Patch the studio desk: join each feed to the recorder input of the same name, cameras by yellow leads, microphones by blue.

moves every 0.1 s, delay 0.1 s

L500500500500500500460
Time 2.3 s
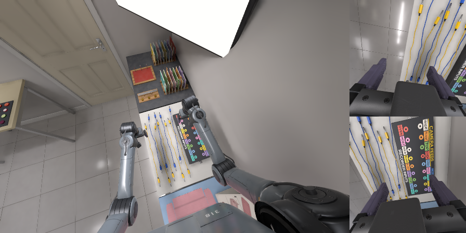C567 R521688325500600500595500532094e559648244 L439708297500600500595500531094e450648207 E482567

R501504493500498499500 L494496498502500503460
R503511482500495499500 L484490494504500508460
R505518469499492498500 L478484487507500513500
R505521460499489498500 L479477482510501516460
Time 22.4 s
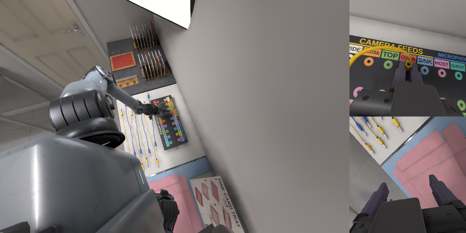C568 R479694211473596505595528485094e458627127 L487731352565573522533500405013e410612340 E564568

L499511499
L499509500
hold
hold
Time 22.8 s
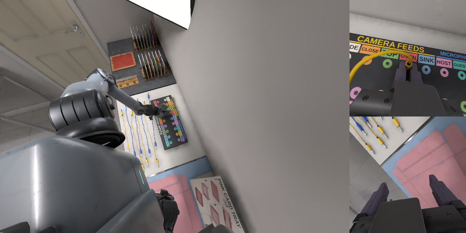C568 R479694211473596505595528485094e458627127 L487733352565572522533500405013e411613339 E564568

hold
hold
hold
hold
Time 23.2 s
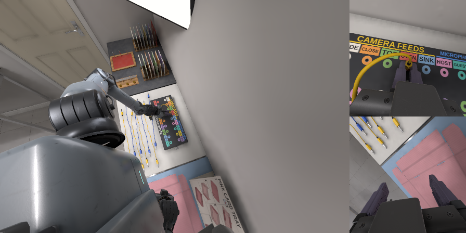C568 R479694211473596505595528485094e458627127 L487733352565572522533500405013e411613339 E564568

hold
hold
hold
hold
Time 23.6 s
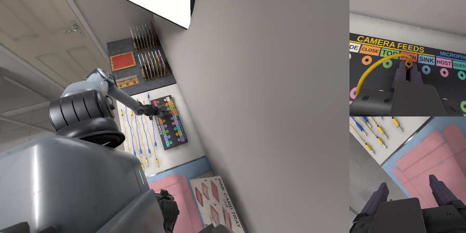C568 R479694211473596505595528485094e458627127 L487733352565572522533500405013e411613339 E564568

hold
hold
hold
hold
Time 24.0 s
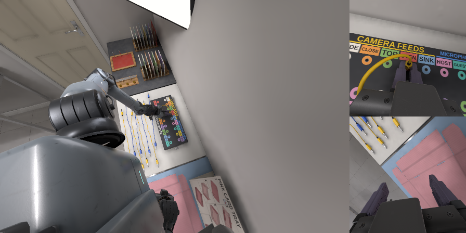C568 R479694211473596505595528485094e457627127 L487733352565572522533500405013e411613339 E564568

hold
hold
hold
L499504500499500502500
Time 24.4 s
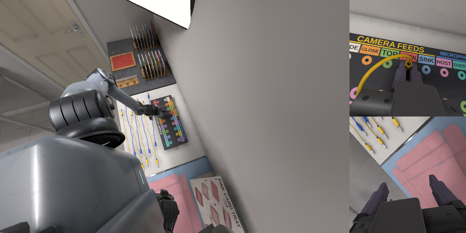C568 R479694211473596505595528485094e457627127 L487733352565572522533500405013e411613339 E564568

L500500500500500501510
L500499500500500500500
hold
hold
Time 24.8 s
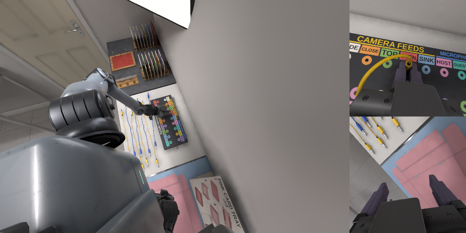C568 R479694211473596505595528485094e457627127 L487732352565572522532500405015e411613339 E564568

L498498500
L491488497
L482476495
L472466493499502502500
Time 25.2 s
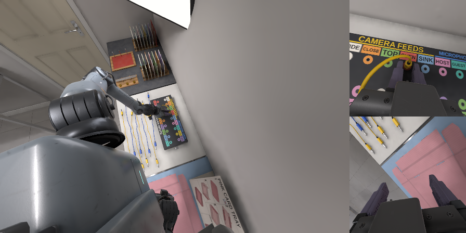C568 R479694211473596505595528485094e457627127 L486730352565572522533500405023e409610340 E564568

L465463490498505505500
L460466491497511512500
L459473492496516519500
L462481496497519522500
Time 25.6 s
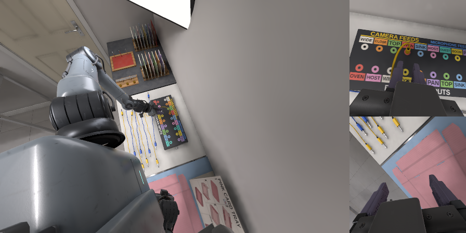C568 R479694211472596505595528485094e457627127 L471715348559579515524500403023e406589349 E564568

L467489499498520524500
L471495501499520524500
L474498504501519524500
L477501505503519524500
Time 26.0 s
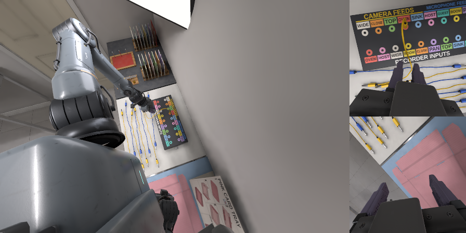C568 R479694211473596505595528485094e457627127 L456709347531595499496500400023e410571354 E564568

L480504506505520524500
L482507507506520523500
L483508509508519522500
L485510509510519522500
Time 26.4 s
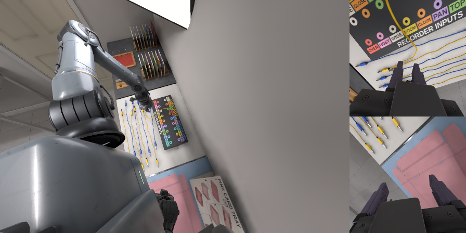C568 R479694211473596505595528485094e457627127 L447710349496600501467500406023e410576354 E564568

L487512510512519522500
L488514510513520520500
L489515510514520519500
L490517510516519518500
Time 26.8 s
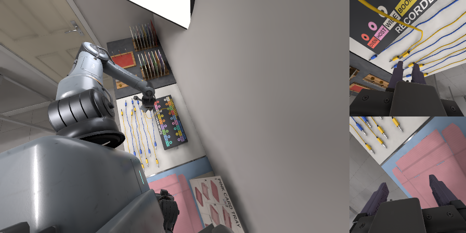C568 R479694211473596505595528485094e458627127 L440715353469592523441500419023e413594351 E564568

L493519510517519517500
L494519510517518515500
L495519509516516512500
L496518508513513508500
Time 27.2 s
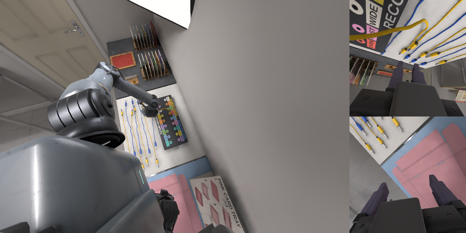C568 R479694211473596505595528485094e458627127 L436722358458574553421499439023e419612344 E564568

L497515506509509505500
L499509504505505503500
hold
hold
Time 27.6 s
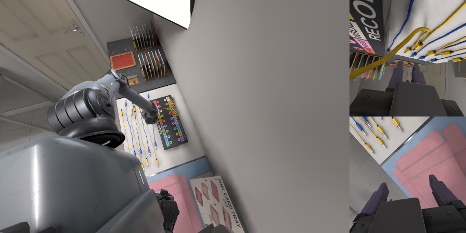C568 R479694211473596505595528485094e458627127 L435729360460562568413500450023e425618342 E564568

hold
L497504506500507499497
L493508512500514499500
L488511520500516500500e514486514
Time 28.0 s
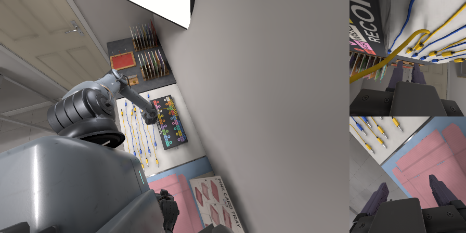C568 R479694211473596505595528485094e457627127 L435730361464562570411500454023e426616343 E564568

L485515523499516500500e514493508
L483517524499512500500
L485519525500507499500
L488519520
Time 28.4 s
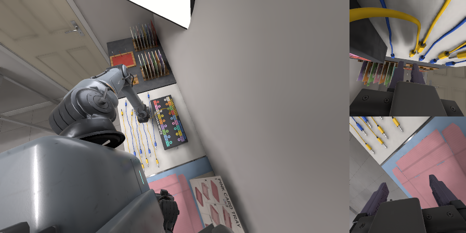C568 R478694211472596505595528485094e457627127 L429736371480562576403500474020e433613347 E564568

L490517515500501500500
L493514510
L496511506
L499506503
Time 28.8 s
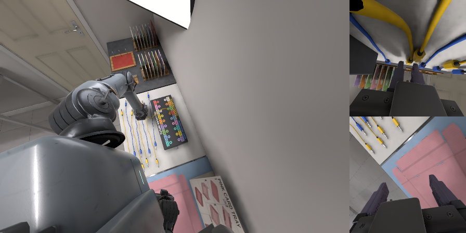C568 R479694211473596505595528485094e457627127 L424743378482561577403500477020e435619343 E564568

hold
hold
L499500499499500500480
L500501500
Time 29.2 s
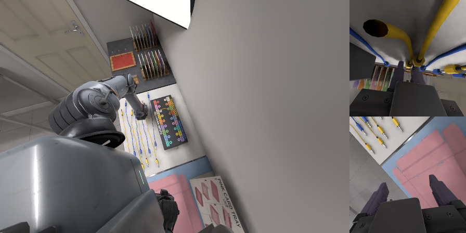C568 R479694211473596505595528485094e457627127 L424745379482561577403500477020e435621342 E564568

hold
hold
hold
hold
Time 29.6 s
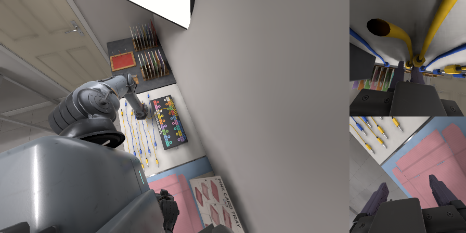C568 R479694211473596505595528485094e457627127 L424745379482562576403500477015e435621342 E564568

hold
hold
L500488500500497499500
L500477500499493498500
L499476502498486495500
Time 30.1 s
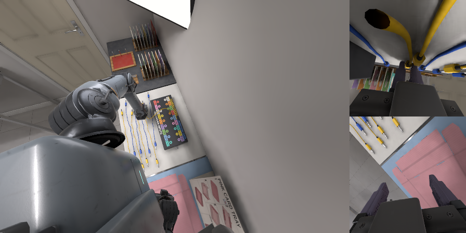C568 R479694210473596505595528485094e457627127 L424743379481562576403501476014e434619344 E564568

L501481500497479492500
L502484498498475491500
L502485498498473491500
L503487498498473490500e494491504
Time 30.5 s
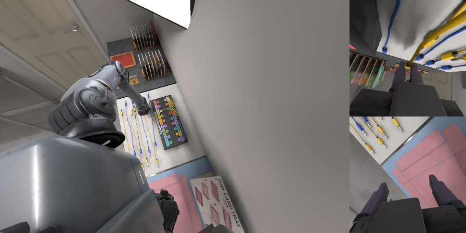C568 R479694211473596505595528485094e457627127 L424734379468567567414509449014e427609349 E564568

L504488498498473489500
L506489497498473489500
L505489497498474488500
L507490497497475485500
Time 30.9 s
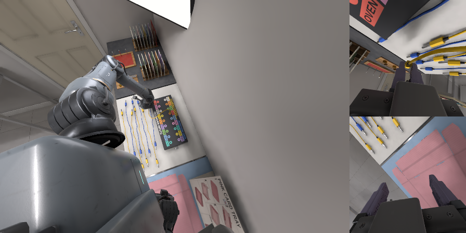C568 R479694211473596505595528485094e457627127 L426728377456576548444519419014e424605350 E564568

L509491497496476483500
L510492497496479481500
L512494498496481479500
L512495498495484476500
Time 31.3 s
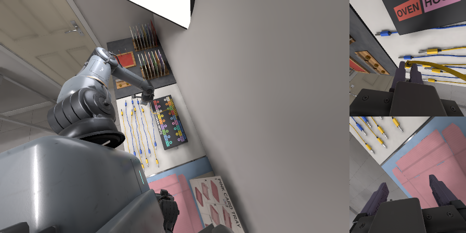C568 R479694211473596505595528485094e457627127 L430724376462588529482524405014e419596353 E564568

L514495499496488474500
L514495499496491473500
L515497499496492472500
L515497501497493471500
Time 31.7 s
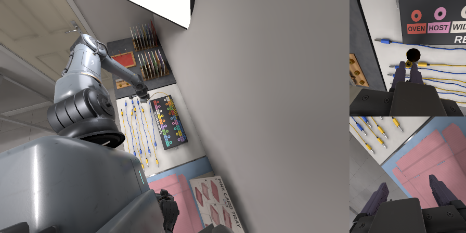C568 R479694211472596505595528485094e457627127 L436722376493598519511519403014e412584354 E564568

L516497501499494470500
L517498502500495470500
L518499502500495471500
L521499503500496475500
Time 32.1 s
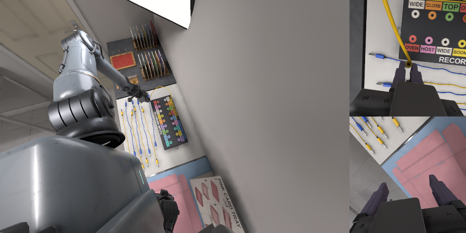C568 R479694211472596505595528485094e457627127 L443721376534593517527508404014e409582353 E564568

L524499506501497479500
L526501508501498488500
L524503508501499496500
L518502507
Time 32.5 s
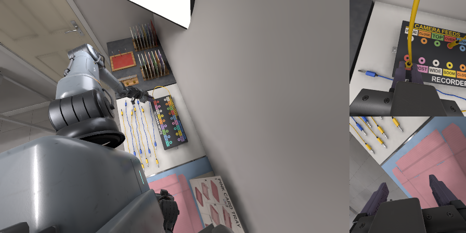C568 R479694211473596505595528485094e457627127 L453721379558579520533499406014e408592349 E564568

L509502503
L503501501
L501500500
hold
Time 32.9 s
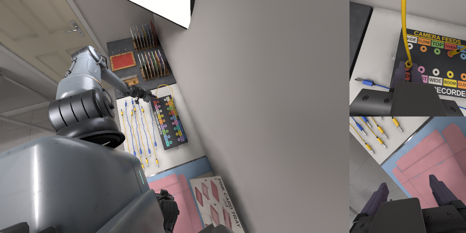C568 R479694211473596505595528485094e457627127 L458721381559578521533500406014e409593349 E564568

hold
hold
hold
hold
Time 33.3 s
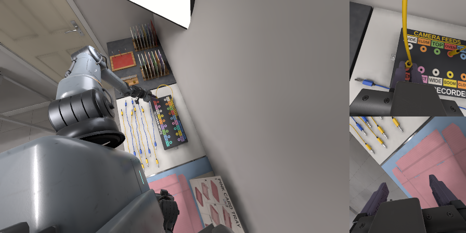C568 R479694211473596505595528485094e457627127 L458721381559578521533500406014e409593349 E564568

hold
L500503500499500500500
L500506499498500499500
L500508499
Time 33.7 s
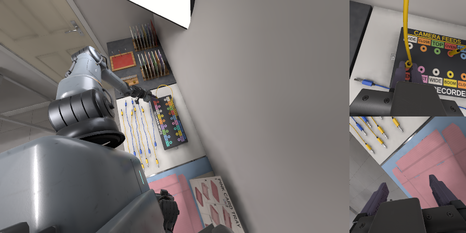C568 R479694211473596505595528485094e457627127 L458722381559578520533499406014e409594349 E564568

L500509499
L500508500
L500506500
L500503500
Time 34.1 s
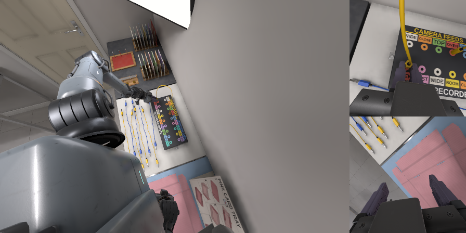C568 R479694211473596505595528485094e457627127 L458726380559578519533498406014e410598348 E564568

L500501500
hold
hold
L501503500499500501500
L501507500
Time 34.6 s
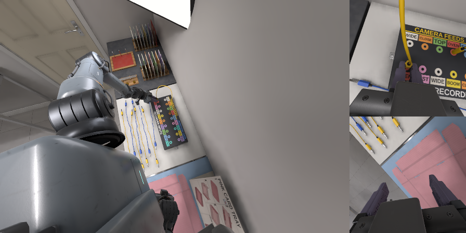C568 R479694211473596505595528485094e457627127 L458726380559578519533498406014e410599348 E564568

L501509500
L500511499
L499513499e506513497
L500513499
